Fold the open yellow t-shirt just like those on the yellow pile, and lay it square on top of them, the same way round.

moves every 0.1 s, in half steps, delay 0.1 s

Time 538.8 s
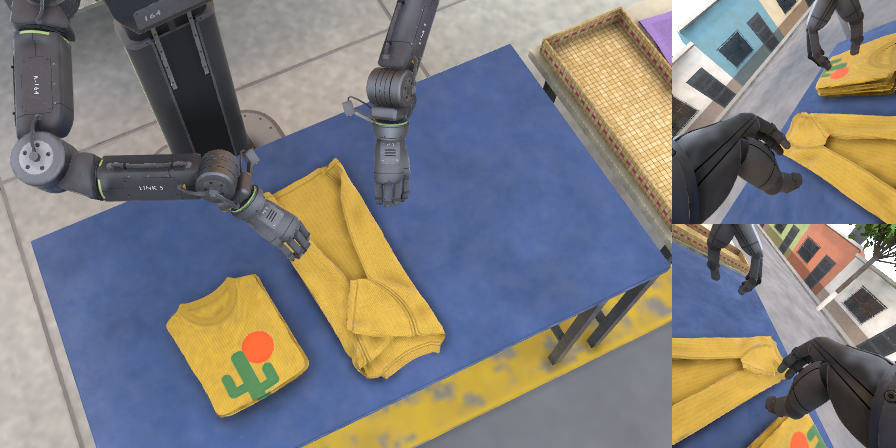C565 R470825398509600496588490453033t513516604i518563606m503562605r489563602l477564592e371782416 L513825423499599490502510599033t512484605i518438605m504438606r490437602l476435592e533764520

R466534562500506500500 L461534561500496500500
R466536565500506500500 L460536562500494500500
R466538565500506500500 L461538561500494500500
R466540562500506500500 L461540558500494500500
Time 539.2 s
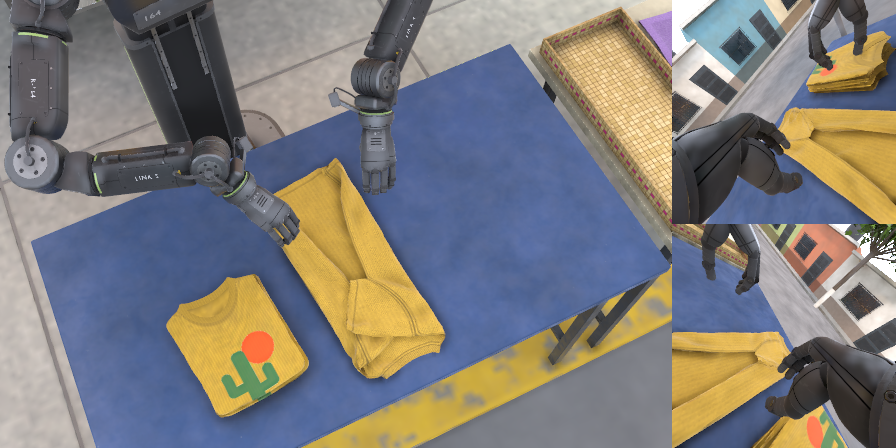C565 R465831408509599495586490450033t513516604i518563606m503562605r489563602l477564592e366787418 L507831433500599489499511599034t512484605i518438605m504438606r490437602l476435592e534768527

R467540561500506500500e480526514 L461542558503496500500
R468542559501506501500 L463542556503496500500
R468544559503504503500 L463542556503496500500e498518521
R470546561503504503500 L463544556504494501500e497522520
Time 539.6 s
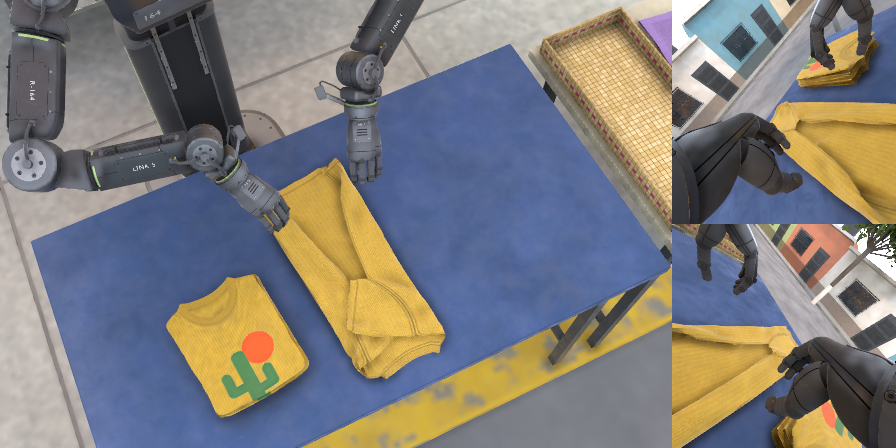C565 R460838419509600495584490447033t513516604i518563606m503562605r489563602l477564592e361792421 L501838442500600490496510599034t512484605i518438605m504438606r490437602l476435592e534773533

R471546559504504504500 L464546555506494500500
R473548558503506506500 L466548553506496500500
R477544551 L469546548506496500500
R480540542501504504500 L473540541
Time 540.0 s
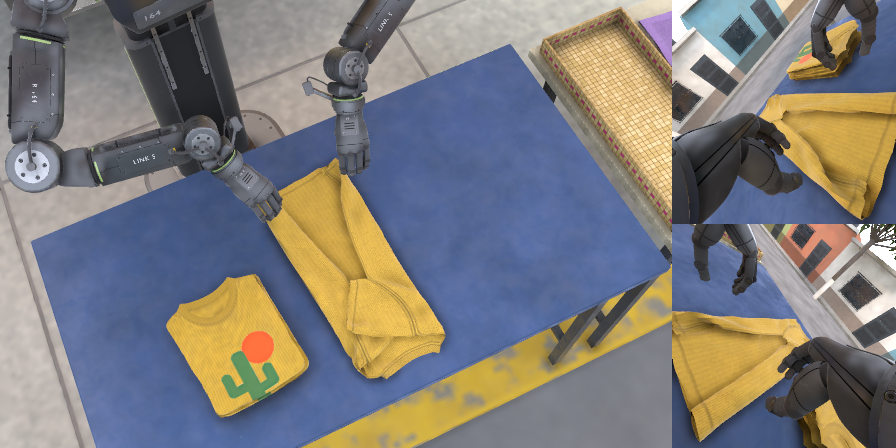C565 R455846428506600497583493444033t513516604i518563606m503562605r489563602l477564592e359797424 L496846452500600493493507600034t512484605i518438605m504438606r490437602l476435592e534777536

R484530535 L480530531503496500500
R489522525501502501500 L486522523
R493512516 L491514514
R496506507
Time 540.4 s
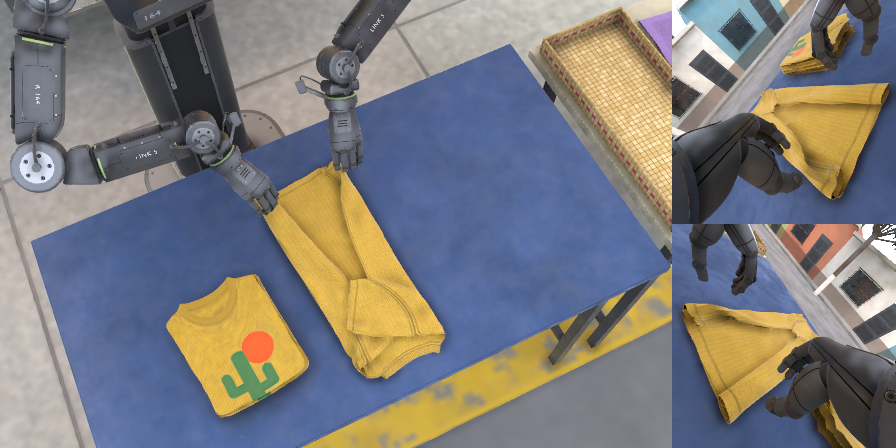C565 R453851434505600497582495443033t513516604i518563606m503562605r489563602l477564592e359801427 L493852457500600494491506599034t512484605i518438605m504438606r490437602l476435592e533781539

hold
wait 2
R501502501 L496502499
R504508504501500501500 L494508497503500500500
R510514507 L493516496
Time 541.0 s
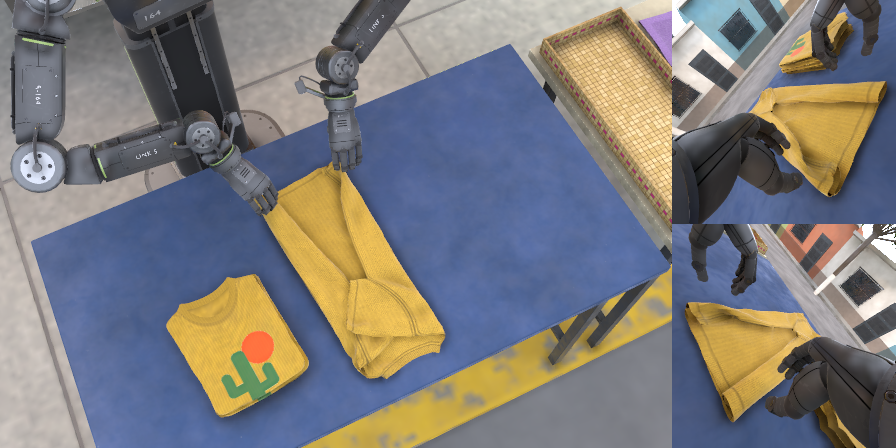C565 R453852434505600497582495443033t513516604i518563606m503562605r489563602l477564592e359802427 L492852457500600495491505599034t512484605i518438605m504438606r490437602l476435592e533782539

R515520510503500503500 L492522494503500500500
R518528510 L490528493503500500500
R520534511501500504500 L490534493506500500500
R517538509501500504500 L490538493506500500500
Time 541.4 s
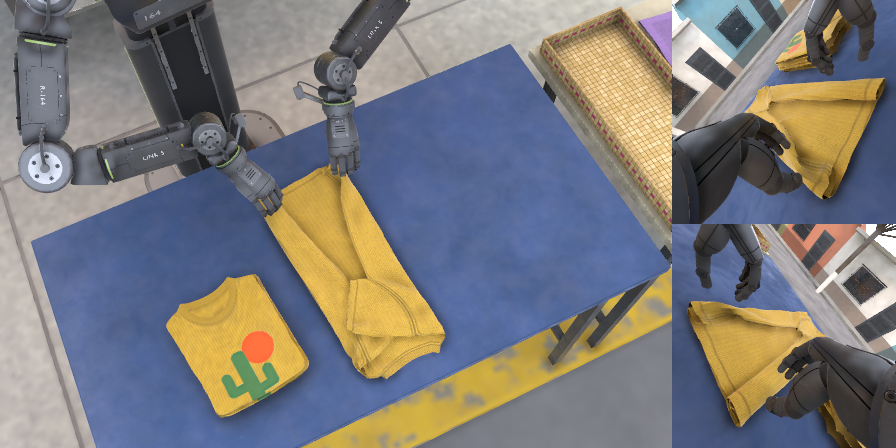C565 R455855436503600499582497443033t513516604i518563606m503562605r489563602l477564592e362804428 L491856456500600496491504600034t512484605i518438605m504438606r490437602l476435592e532784536

R513538507503500506500e524510507 L493540496506500500500
R508540506e518508507 L494540497
R504540504 L497540500
R500538503 L497536500
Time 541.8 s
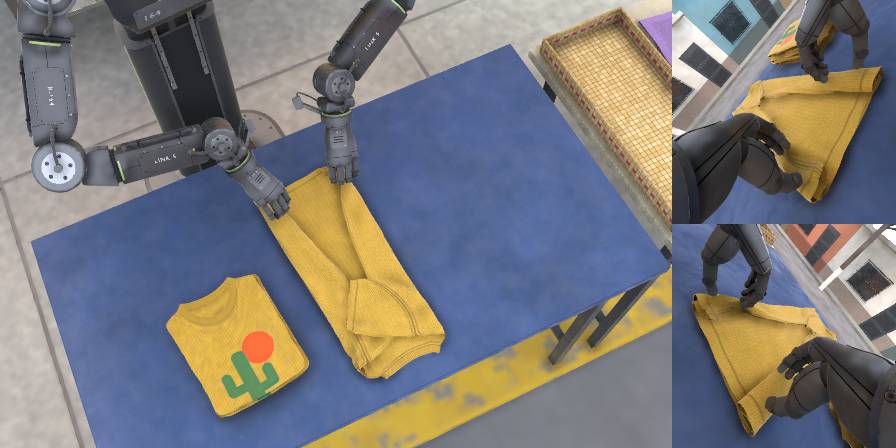C565 R458862437500600500582500443033t513516604i518563606m503562605r489563602l477564592e366806430 L490863455500600500491500600034t512484605i518438605m504438606r490437602l476435592e530787533

R496532501 L499530501500500500500
R499524501 L499524501e496508490
R499520501 L497518500
hold
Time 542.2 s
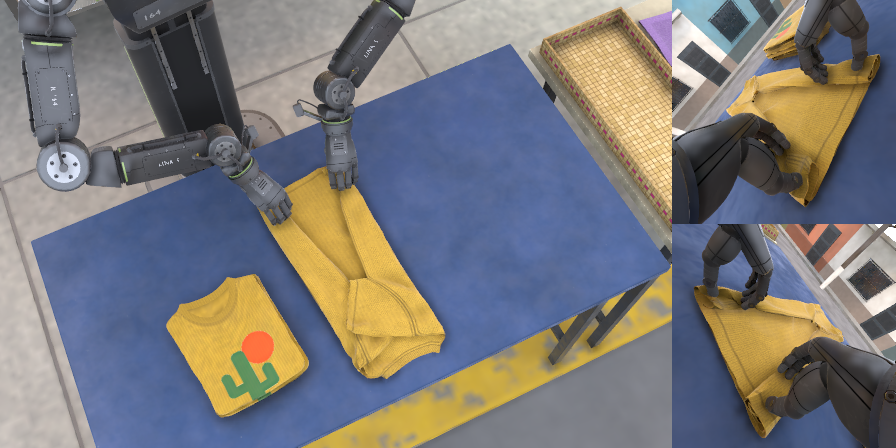C565 R458868437500600500582500443033t513517604i518563606m503562605r489563602l477564592e366808431 L490869455500600500491500600034t512484605i518438605m504438606r490437602l476435592e528790532

hold
Lm500499500
Rm500501501 Lm500498500
Rr501500500 L499502501
Rt500499500i499500500
hold
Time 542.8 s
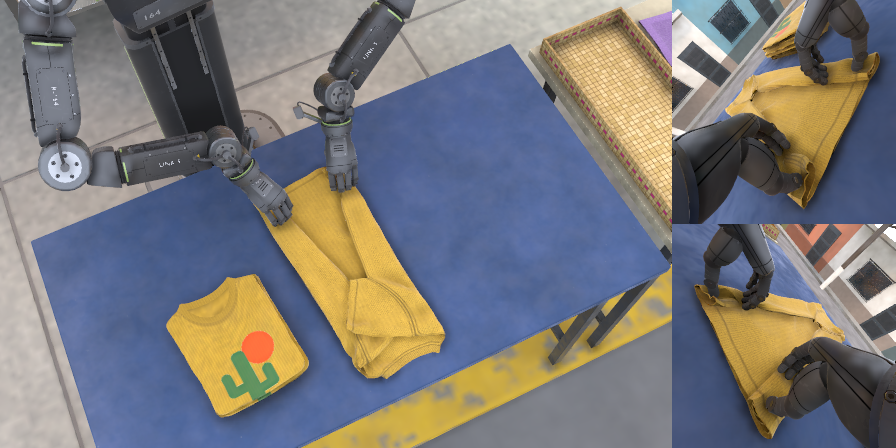C565 R458869437500600500582500443033t512517604i518562606m503562605r490563602l477564592e367809432 L490870455500600500491500600034t512484605i518438605m504438605r490437602l476435592e528790531

Rt501499500 Lt501499500m499498501
Rm501502500r500499500
Rt501502500i500497499m500498500r500498500l500498500 Lt501497500i500502500m500500501r500502500l500502500
Rt500504500i501494500m500495500r499495500l500496500 L499502501t500495500i500505500m500504501r500504500l500504500
R499504501t500504500l500496500 Lt500495500r500504500l500504500
Rt500504500i500496500m500495500r500495500l500495500 Lt500495500i500505500m500505500r500504500l500505500
Rt500504500i500495500m500495500r500495500l500495500 L499504504t500495500i500505500m500506500r500504500l501505500
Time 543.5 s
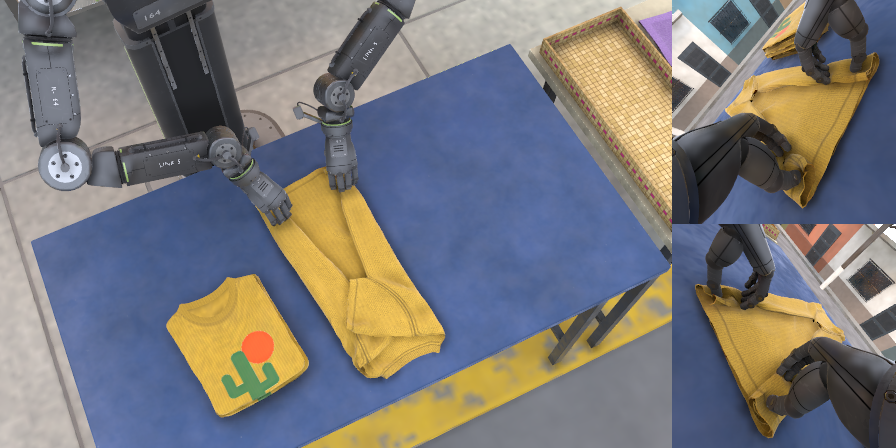C565 R458869437500600500582500443027t512518604i518557605m503559605r489559602l477560592e367809432 L490870455500600500491500600027t512480605i518442605m503440606r490441602l476439592e528790531

Rt500505500i500495500m500495500r500495500l500495500 Lt500495500i500505500r500504500l501505500
Rt500505500i500495500m500495500r500495500l500494500 Lt500495500i500505500m500506500r500504500l500505500
Rt501506500i500494500m500494500r500495500l500494500 Lt500495500i500505500m501500500r500504500l500505500
Rt501506500i500494500r500495500l500494500 Lt500495500i500505500r500504500l500506500
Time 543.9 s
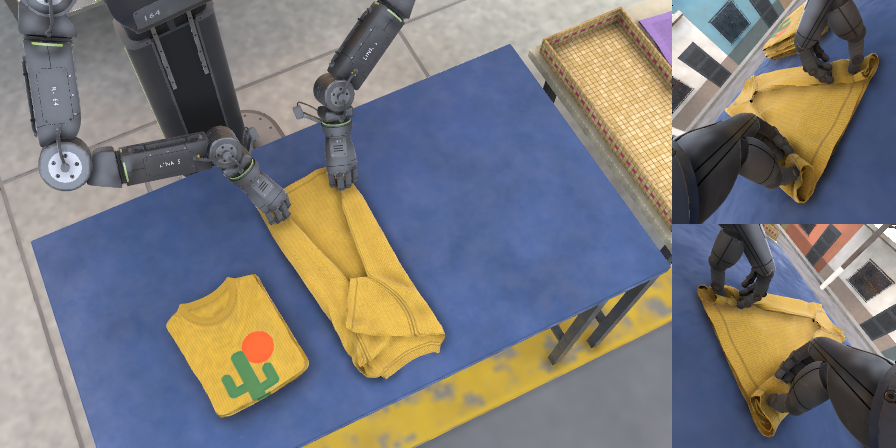C565 R458869437500600500582500443020t512521605i518552605m503555606r489553602l476554592e367809432 L490870455500600499491501600017t512475605i518448605m503444606r490445602l477445592e528790531

Rt501507500i500494500m500494500r500495500l501494500 Lt500494500i500505500r500505500l500506500
Rt500507500i500494500m500494500r500495500l501494500 Lt500494500i500505500r500505500l500506500
Rt500508499i500494499m500494499r500494500l500494500 Lt500493499i500506500r500505500l500506500
R497504500t501509499i500493499m500493499r500494500l500494500 L499504501t500492499i500506500r500505500l500506500
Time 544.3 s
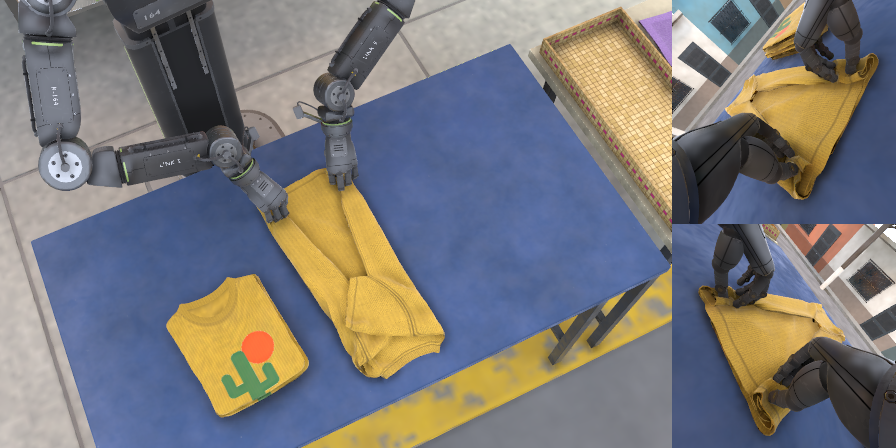C565 R458869437500600500582500443011t512525606i518545606m503550606r489548603l477546592e367809432 L490870455500600500491500600011t513471605i518454606m504442605r490451602l477452592e528790531

Rt501509499i500494498m500494499r500494500l500494500 Lt500492499i500506499r500505500l500506500
Rt501505499m500494500r500493499 Li499506498r500505500l500505499
Rt501503499m500494500 Lt501490498i499506498m500502500r500503500l500501500
Rm501494500 Lt503475488i498515493m500507498r500502500l500497500
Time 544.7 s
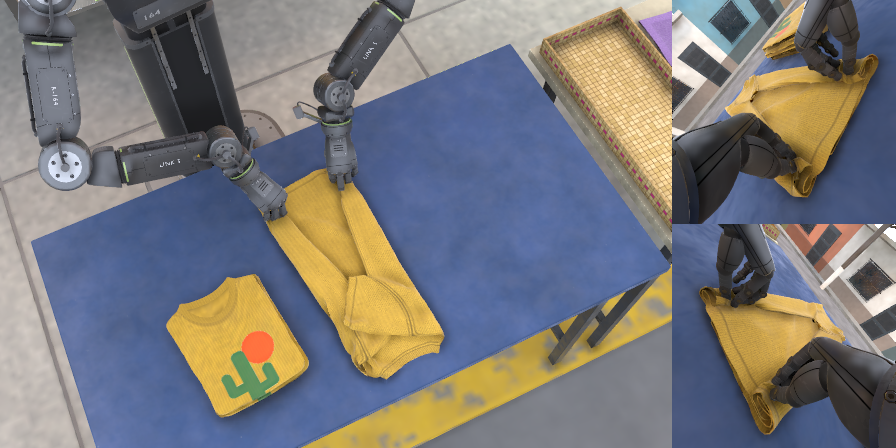C565 R458869437500600500582500443003t512528606i518540605m503545606r489541603l477540592e367809432 L490870455500600500491500600006t512468606i518457606m504443605r490456602l477459592e528790531

Rt501513496m501497498 Lt506461476i497524487m500511496
Rt503530488i498490496m501494496 Lt508457469i496528484m500513495r500501500l500498500
Rt506542476i497482490m501490493 Lt508460471m500508497
Rt507545471i497478487m501488493 Lt509465473
